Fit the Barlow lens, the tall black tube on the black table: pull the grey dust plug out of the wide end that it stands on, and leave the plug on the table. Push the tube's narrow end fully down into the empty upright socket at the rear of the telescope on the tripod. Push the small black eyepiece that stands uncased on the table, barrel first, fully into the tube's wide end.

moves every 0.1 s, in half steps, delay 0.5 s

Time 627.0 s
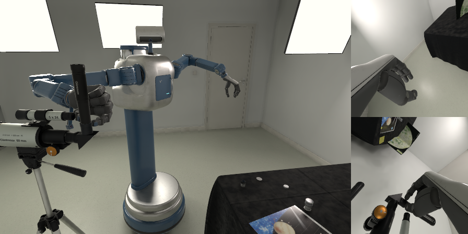C518 R436541375522501403597503522000t511553677i533579678m509563605r487557594l470556584e318534506 L634592691500600500401500513040t521464677i530403678m506403678r483402673l461399655e531511779

Rt507503499i498496498
Rt508503499i498496498r500500501l500500501
Ri498495498m500500501
Rt508503499i497495498
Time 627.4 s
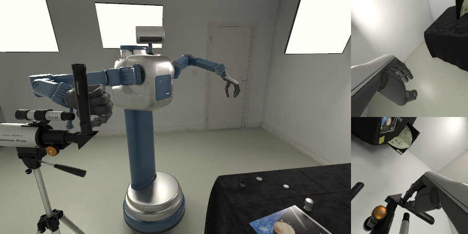C518 R436541375522501403597503522000t513560677i531574678m509563607r487557596l470556585e318535506 L634592691500600500401500513040t521464677i530403678m506403678r483402673l461399655e531511779

R496500501t508504498i497494497
Rt508504498i497494497
Rt508504498
hold
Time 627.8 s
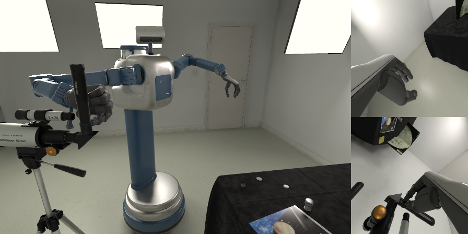C518 R436541375522501403597503522000t515560676i529575679m509563607r487557597l471556586e318534506 L634592691500600500401500513040t521464677i530403678m506403678r483402673l461399655e531511779

R498502500t504494501i500504500
Rt502491501i500507500
Rt501492501i501506500
Rt497497501i505503501
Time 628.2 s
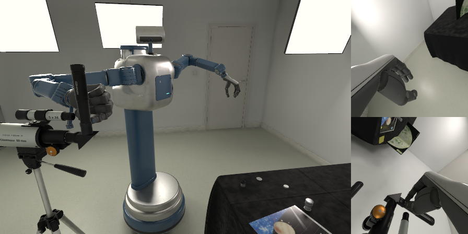C518 R436541375522500403597503522000t517559675i524576678m509563608r487557597l471556587e318534506 L634592691500600500401500513040t521464677i530403678m506403678r483402673l461399655e531511779

R498498500t492502500i508498500
Rt490506500i509495500
Rt494507500i506494500
Rt500507500i501493500
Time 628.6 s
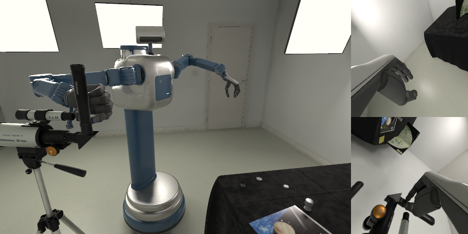C518 R436541374522501403597503522000t519550676i524582678m509563608r487557597l471556587e318534506 L634592690500600500401500513040t521464677i530403678m506403678r483402673l461399655e531511779

Rt506509499i497491498
Rt508510498i495490497
Rt508505499i496494498
hold
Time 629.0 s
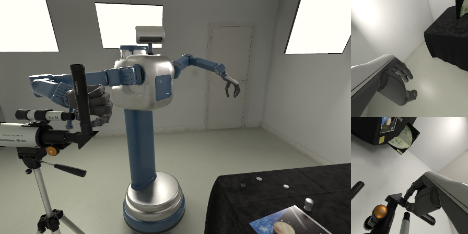C518 R436541374522501403597503522000t509555677i535578678m509563608r487557597l471556587e318535506 L634592691500600500401500513040t521464677i530403678m506403678r483402673l461399655e531511779

R498498500
hold
Rt506504499i498495498
hold
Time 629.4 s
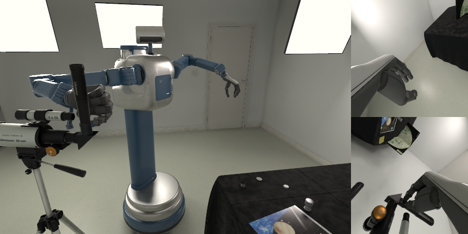C518 R436541374522501403597503522000t513560676i531574678m509563608r487557597l471556587e318535506 L634592691500600500401500513040t521464677i530403678m506403678r483402673l461399655e531511779

Ri498495498
Rt506504499
Ri499494498
Rt500496500i501501499
Rt498494501i503503500
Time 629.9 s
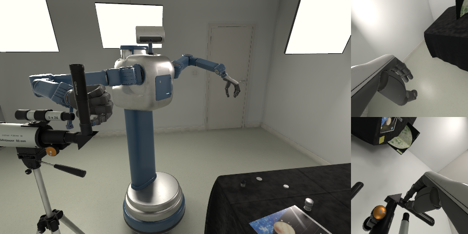C518 R437541375522501403597503522000t515560676i529576679m509563608r487557597l471556587e318534506 L634592691500600500401500513040t521464677i530403678m506403678r483402673l461399655e531511779

Rt497493501i503504500
Rt497496501i503502500
Rt497500500i503499500
Rt496503500i503497500
Ri503497500
R498498502t500504500i500495499
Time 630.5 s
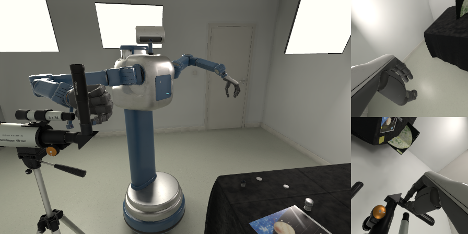C518 R436541374522501403597503522000t513555677i531579678m509563608r487557597l471556587e318534506 L634592691500600500401500513040t521464677i530403678m506403678r483402673l461399655e531511779

Rt504507499i497493498
Rt508509499i495491498
Rt509506499i496493498
hold
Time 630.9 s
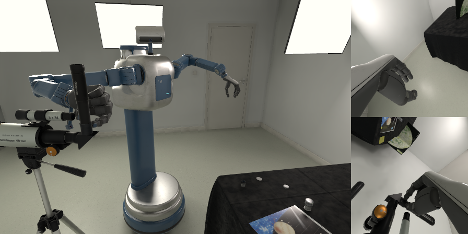C518 R436541374522501403597503522000t510555677i534578679m509563608r487557597l471556587e318535506 L634592690500600500401500513040t521464677i530403678m506403678r483402673l461399655e531511779

Ri498495498
hold
hold
Ri499495498
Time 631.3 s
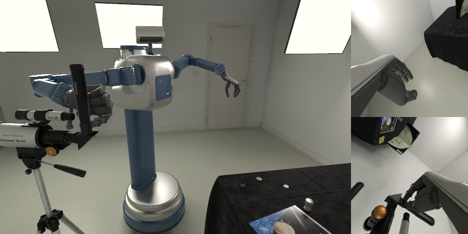C518 R436541375522501403597503522000t513560677i531574678m509563608r487557597l471556587e318535506 L634592691500600500401500513040t521464677i530403678m506403678r483402673l461399655e531511779

Rt506503499
hold
Ri499495498
Rt499499501i500499500
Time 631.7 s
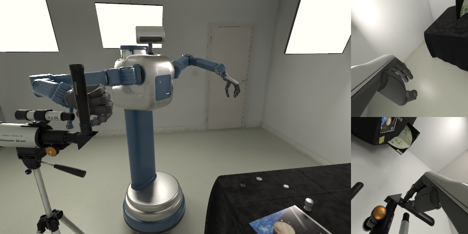C518 R437541375522501403597503522000t514560677i530575678m509563608r487557597l471556587e318535506 L634592691500600500401500513040t521464677i530403678m506403678r483402673l461399655e531511779

Rt497497501i503501500
Rt495495500i504502499
Rt497496500
Rt497498500i502501500
Ri502499500
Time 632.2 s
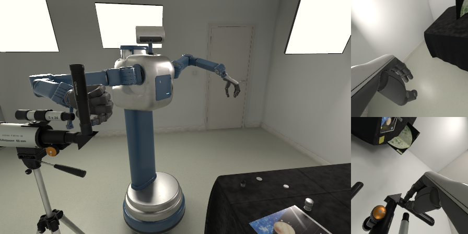C518 R437541375522501403597503522000t514559676i529576679m509563608r487557597l471556587e318534506 L634592691500600500401500513040t521464677i530403678m506403678r483402673l461399655e531511779

Rt498502500
Rt500503500i500497500
Rt504505499i498495499
Rt507508499i496492498
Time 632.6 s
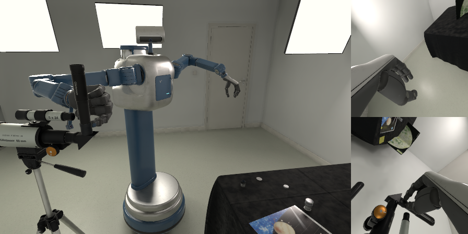C518 R436541374522501403597503522000t510555677i533577678m509563608r487557597l471556587e318535506 L634592691500600500401500513040t521464677i530403678m506403678r483402673l461399655e531511779

Rt508508499i495491498
Rt507503500i496494499
Ri498495499
Ri499496498
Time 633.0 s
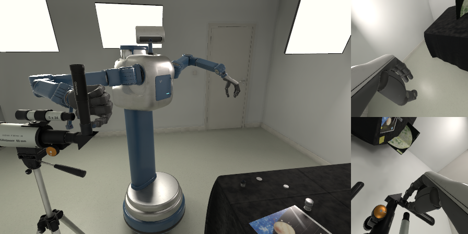C518 R436541375522501403597503522000t509557677i534576678m509563608r487557597l471556587e318535506 L634592691500600500401500513040t521464677i530403678m506403678r483402673l461399655e531511779

hold
hold
hold
hold
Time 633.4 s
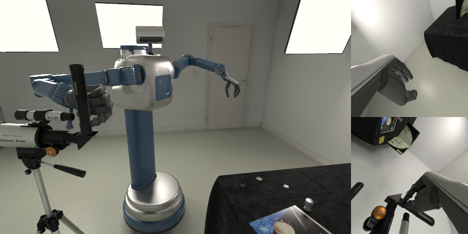C518 R437541375522501403597503522000t514560677i530574679m509563608r487557597l471556587e318535506 L634592691500600500401500513040t521464677i530403678m506403678r483402673l461399655e531511779

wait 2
Rt502504499i500494498
Rt498500500i503498499
Rt494496500i504501499
Rt496495500i503502499
Rt500493500i498505500
Rt507493500i494506500
Rt510494500i491505500
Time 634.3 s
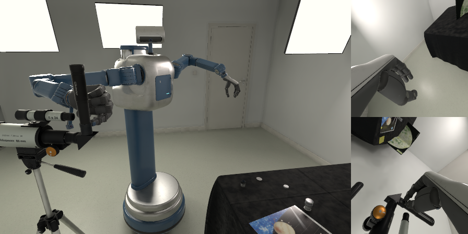C518 R436541375522501403597503522000t514560677i530575679m509563608r487557597l471556587e318535506 L634592691500600500401500513040t521464677i530403678m506403678r483402673l461399655e531511779

Rt499500500i501500500
Rt501500500i498501500m500500499r500500499
Rt504499500i496502501m500499497r499500497l500499498
hold
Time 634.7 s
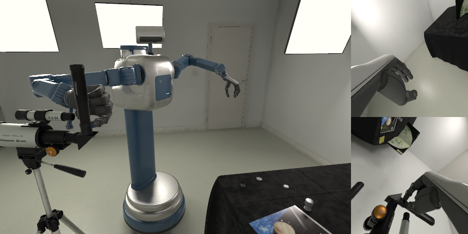C518 R436541374522501403597503522000t512554676i531579678m509563608r487557597l471556587e318535506 L634592691500600500401500513040t521464677i530403678m506403678r483402673l461399655e531511779

R499498504t505497500i497502500
R497498508t502494500i498504499
R494496519t501491500i498508499
R492492535t500489500i498511500
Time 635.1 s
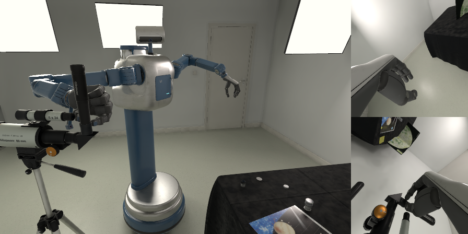C518 R436541374522501403597503522000t517552677i526582678m509563607r486557596l470556586e318535506 L634592691500600500401500513040t521464677i530403678m506403678r483402673l461399655e531511779

R492490551t500489500i499512500
R494488567500498500500t500491500i500510500
R506488576502498500500t500494500i500506500
R524498578504496501500
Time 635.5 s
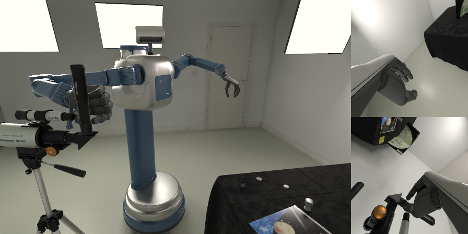C518 R436541376522501403597503522007t522546677i522586678m509562605r486557594l470555585e317534507 L634592690500600500401500513040t521464677i530403678m506403678r483402673l461399655e531511779

R547514573506496503500
R567534566508494503500
R580546560510494503500
R582552558509492505500
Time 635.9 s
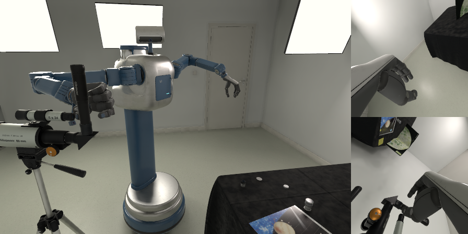C518 R435540386523501403597503523024t522535676i522598678m509562605r486557594l470555585e313529515 L634592691500600500401500513040t521464677i530403678m506403678r483402673l461399655e531511779

R582552558509492505500
R580550558511492505500
R582548560510492503500
R582550560511492505500
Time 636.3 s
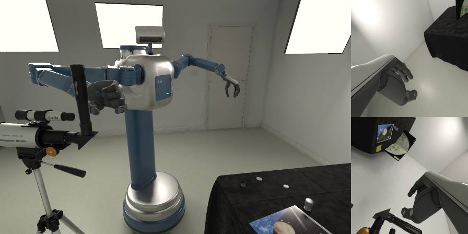C518 R446544400525506403597503526026t521533677i522599678m509562605r486557594l470555585e315516513 L634592691500600500401500513040t521464677i530403678m506403678r483402673l461399655e531511779

R582550558511494505500
R582550558511494505500
R582550558510492503500
R582550558510492503500
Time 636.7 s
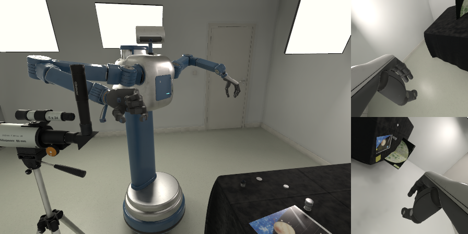C518 R465557413530515406595505531026t521533677i522599678m509562605r486557594l470555585e323510502 L634592691500600500401500513040t521464677i530403678m506403678r483402673l461399655e531511779

R582548556510492503500
R582550558511492505500
R582550558511492505500
R580550558511492505500
